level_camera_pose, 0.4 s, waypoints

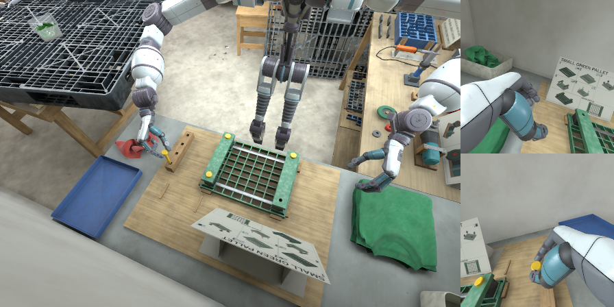R -334 788 509, 59 67 -44, -60 0 -80, 10, tips 21 36 153, 24 78 155, 9 54 82. L 436 734 348, -70 71 -7, -10 -1 99, 60, tips 21 -18 153, 30 -98 155, 6 -99 155. Base. Camera 1726, -4 85 53, 100 5 0
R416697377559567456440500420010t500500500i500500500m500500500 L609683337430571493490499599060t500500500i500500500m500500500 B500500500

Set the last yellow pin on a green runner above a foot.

R430684372559567456440501420000t501513497i502487496m500501498 L609684337430571493490499599061i500501500
